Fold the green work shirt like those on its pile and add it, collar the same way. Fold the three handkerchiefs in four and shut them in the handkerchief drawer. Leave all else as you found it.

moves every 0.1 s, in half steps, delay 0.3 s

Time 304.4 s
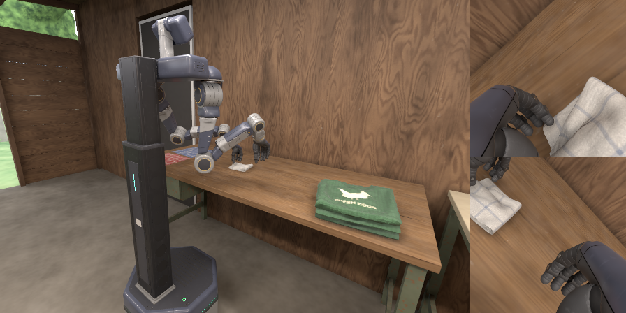C515 R534581531500600500539500592040t515519624i521574625m504574625r487575622l472577610e467575497 L507599598501600500439501421054t515486624i521419625m504415625r487418621l472415610e415561596

hold
Ll500499499
L498500498t500499500i500501500r500503500l500502500
L496506494t500494500i500503500m500501500l500503500
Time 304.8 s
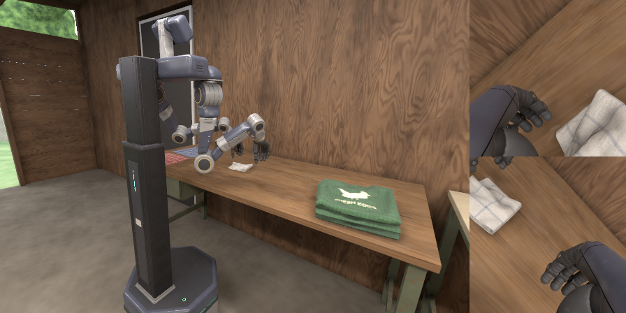C515 R534581531500600500539500592040t515519624i521574625m504574625r487575622l472577610e467575497 L507592598500600500438500421062t515491624i521415625m504415625r487414621l472412610e416560597

L496514492t500496500i500504500m500503500r500503500l500503500
L496518490t500496500i500505500m500505500r500503500l500504500
L496518488500500502500i500501500m500501500r500505500l500505500
L496516488t500493500i500503500m500501500r500505500
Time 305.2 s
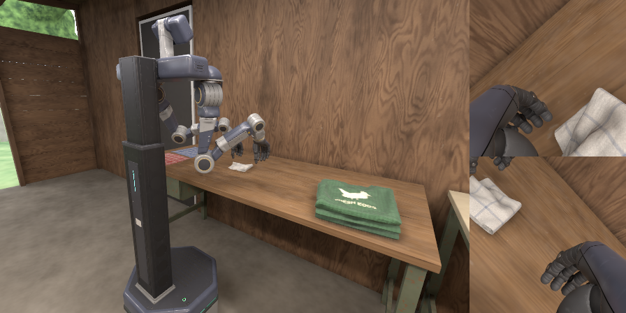C515 R534581531500600500539500592040t515519624i521574625m504574625r487575622l472577610e467575497 L507594597500600500438500421056t515487624i521417625m504416625r487417621l472415610e416561596

L496516490498500500500t500496500i500505500m500505500r500505500l500504500
L496516490t500496500m500505500r500504500l500504500
L496518490i500505500m500505500
L498524494t500499500i500501500m500501500
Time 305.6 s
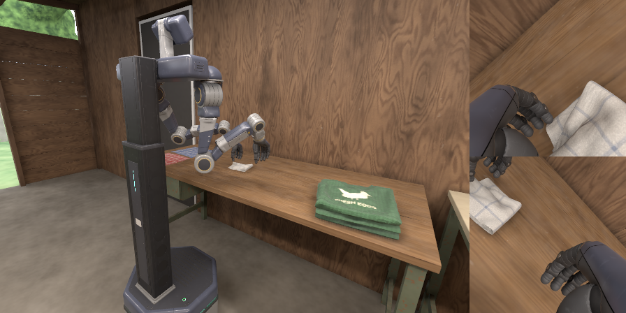C515 R534581531500600500539500592040t515519624i521574625m504574625r487575622l472577610e467575497 L507598594500600500438499421047t515482624i521422625m504419625r488423621l472421610e416562595

L498528498t500495500i500503500m500501500
L498528498t500499500i500501500e496502502
L498524500t500495500i500503500m500502500
L498516502t500501500i500499500m500502500
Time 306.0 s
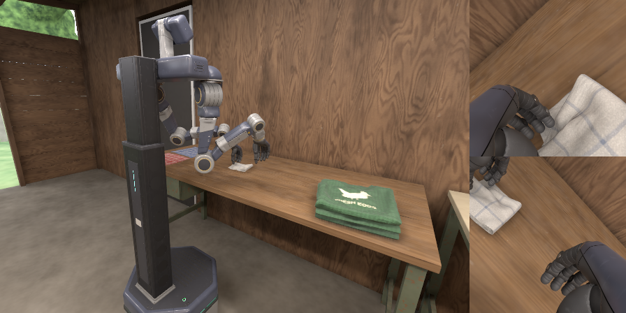C515 R534581531500600500539500592040t515519624i521574625m504574625r487575622l472577610e467575497 L507603593500600499438499421041t515480624i521426625m504424625r488425621l472424610e415563593

L498510500t500504500i500497500m500499500r500498500l500498500
L498506500m500499500
L498504500t499506500i500496500m500496500r500497500l500496500
L500502502t499505500i500495500
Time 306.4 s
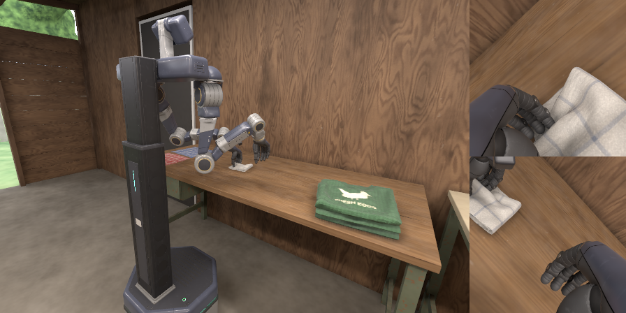C515 R534581531500600500539500592040t515519624i521574625m504574625r487575622l472577610e468575497 L507607593500600499438499421039t515479624i521426625m504425625r488425621l472423610e414563594

L502502504t500506500i500494500m500494501r500497500l500497500
L502502504t500505500i500494500m500494501r500497500l500498500
L500502504t500506500i500493500m500492501r500496500l500496500
L500502504t500505500i500493500m500492501
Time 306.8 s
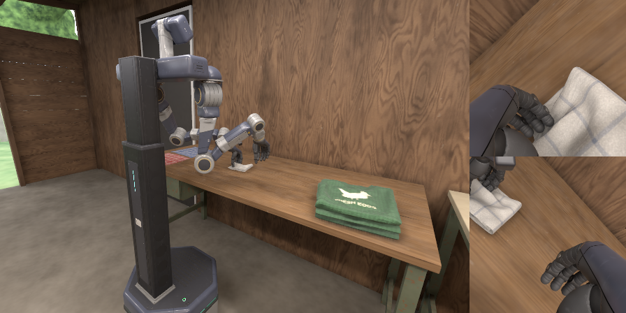C515 R534581531500600500539500592040t515519624i521574625m504574625r487575622l472577610e468575497 L507607594500600500438500421048t515485624i521422625m504423625r487422621l472419610e415563594

L500502504t500506500i500493500m499491501r500496500l500496500
L502502504t500503500m499492501
Li500499500m499491500r500496500l501497500
L500504504m500492500
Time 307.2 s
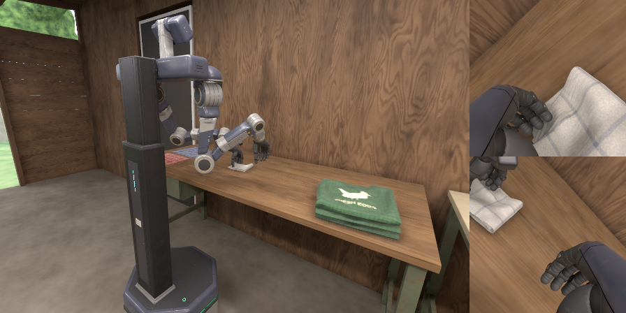C515 R534581531500600500539500592040t515519624i521574625m504574625r487575622l472577610e468575497 L508607595500600500438500421061t515492624i521414625m504417625r487417621l472415610e415563594

L500502504t500502500i500499500m500491500r500496500l500497499
L500502506
L502502506t501504500i500497500m500492501r500496500l500496499
Lt501504500
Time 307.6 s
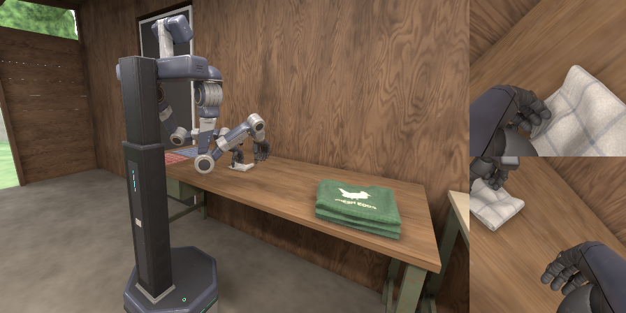C515 R534581531500600500539500592040t515519624i521574625m504574625r487575622l472577610e468575497 L509607595500600500438500421068t515494624i521412625m504409624r487412621l473412609e415563594

L500502504t501505500i500496500m501493501r500496500l500495498
L500502504t500503500i500498500
L502502504t500503500i500497500m501494500r500496500l500497499
L502504504m500496500
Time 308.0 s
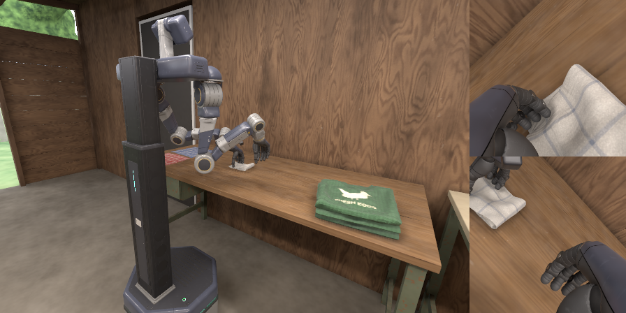C515 R534581531500600500539500592040t515519624i521574625m504574625r487575622l472577610e468575497 L509607596500600500438500421076t515498624i521409625m504405625r487409622l473408608e416562594

L500504504
L498502502m500499501
L498500502m500500501
L498492502m499501501
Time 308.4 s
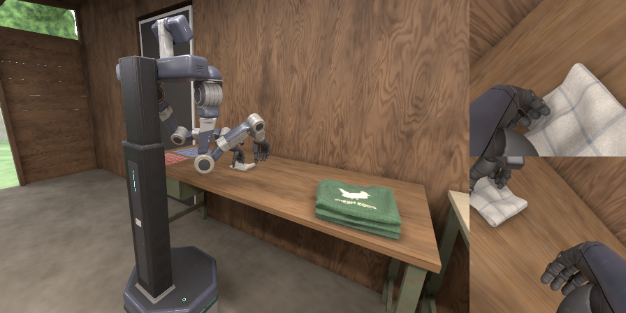C515 R534581531500600500539500592040t515519624i521574625m504574625r487575622l472577610e468575497 L510607597500600500438500421082t515501624i521406625m505402625r487405622l473405607e416562595

L498482500
L498468500m499502500
L498456498m500503499
L498442500
L498438500
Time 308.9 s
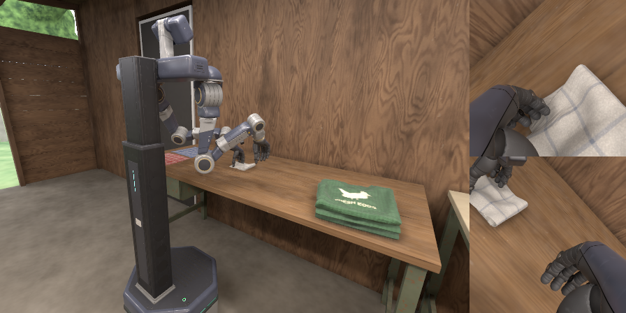C515 R534581531500600500539500592040t515519624i521574625m504574625r487575622l472577610e468575497 L510605597500600499439499421082t515501624i521406625m504403626r487405622l473405607e417561595

L498460500
hold
hold
hold
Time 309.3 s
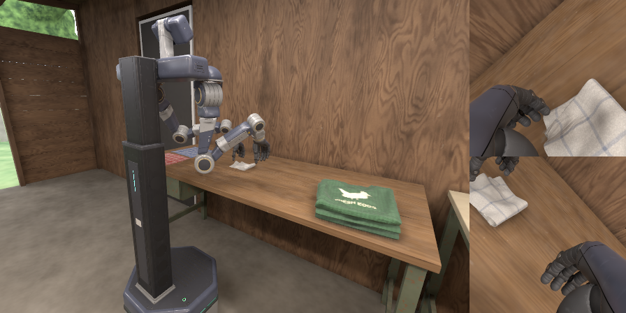C515 R534581531500600500539500592040t515519624i521574625m504574625r487575622l472577610e468575497 L510593597500600499438499421080t515501624i521406625m504405625r487405622l473405607e419559597

B499502500
B494507500
B488515500
B481524500
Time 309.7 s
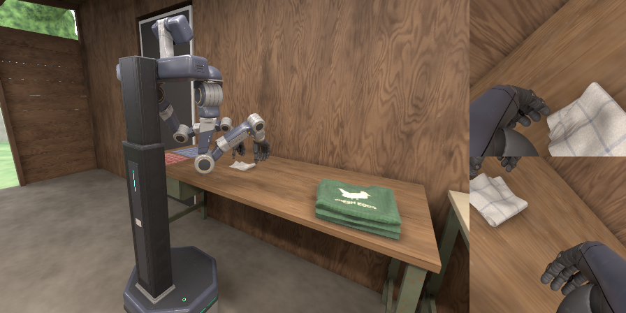C515 R534581531500600500539500592040t515519624i521574625m504574625r487575622l472577610e467575497 L510593597499600499438499421080t515501624i521406625m504405625r487405622l473405607e419559597

B475532500
B470538500
B466542500
B463546500
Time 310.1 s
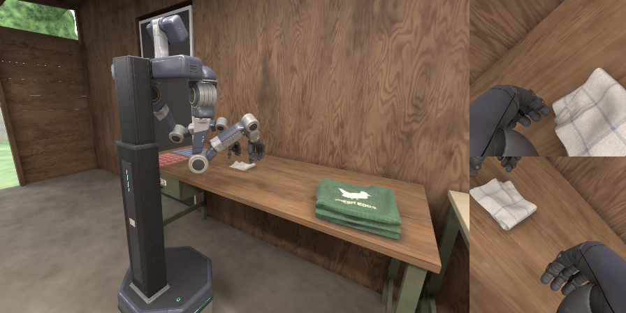C515 R522581531500600500539500592040t515519624i521574625m504574625r487575622l472577610e454575497 L498593597499600499438499421080t515501624i521406625m504405625r487405622l473405607e406560597

B461550499
L498498498 B459552499
B459552500
B460550500
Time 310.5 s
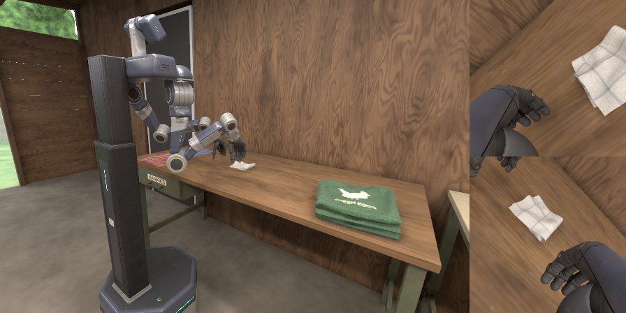C515 R496581531500600500539500592040t515519624i521574625m504574625r487575622l472577610e429575497 L472593597499600499438499421080t515501624i521406625m504405625r487405622l473405607e381559597

B461548500
B464545500
B468541500
B472535500
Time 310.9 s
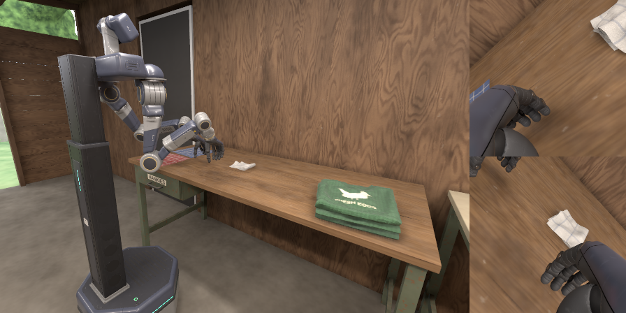C515 R464581530500600500539500592040t515519624i521574625m504574625r487575622l472577610e400575496 L439593596500600499438499421080t515501624i521406625m504405625r487405622l473405607e352559596

B477528500
B484521500
B490513500
hold
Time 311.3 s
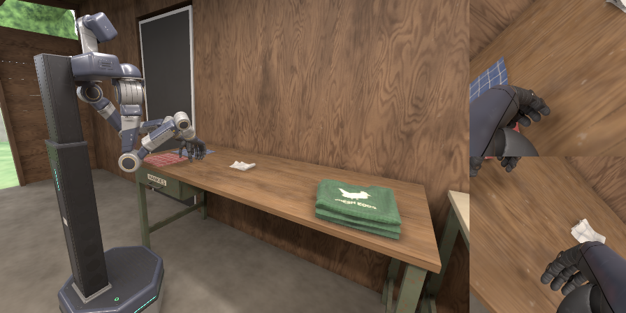C515 R446580530500600499539500592040t515519624i521574625m504574625r487575622l472577610e380575495 L422593596500600499438499421080t515501624i521406625m504405625r487405622l473405607e332559596

hold
hold
hold
hold
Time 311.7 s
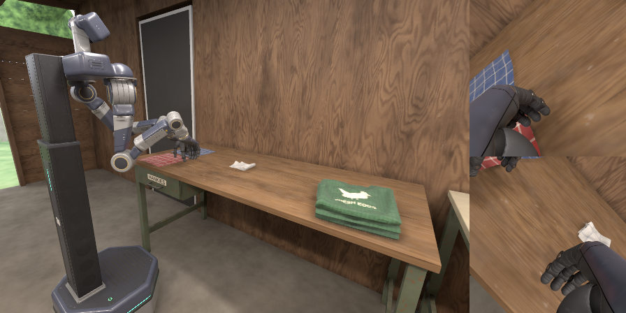C515 R442581530500600500539500592040t515519624i521574625m504574625r487575622l472577610e376575496 L418593596500600499438499421080t515501624i521406625m504405625r487405622l473405607e328559596

hold
hold
L498500500
hold
